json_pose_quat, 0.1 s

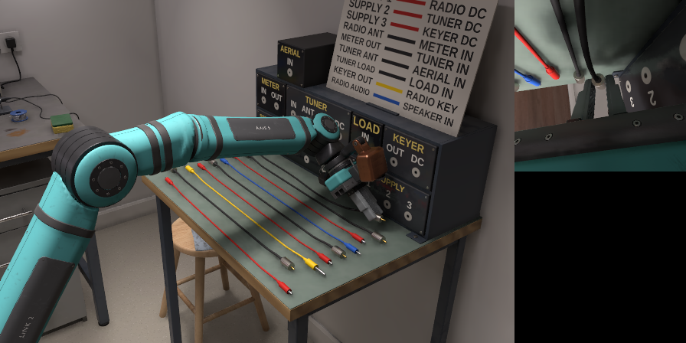R 956 -254 41, 5 -74 -67, 100 7 0, 17. Camera 15 -841 688, 62 64 -45, 72 -70 -1
{"arm": {"position": [0.956, -0.254, 0.041], "rotation": [0.299, 0.624, 0.666, -0.279], "gripper": 0.017}}

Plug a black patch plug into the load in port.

{"arm": {"position": [0.947, -0.239, 0.072], "rotation": [0.323, 0.559, 0.721, -0.250], "gripper": 0.000}}
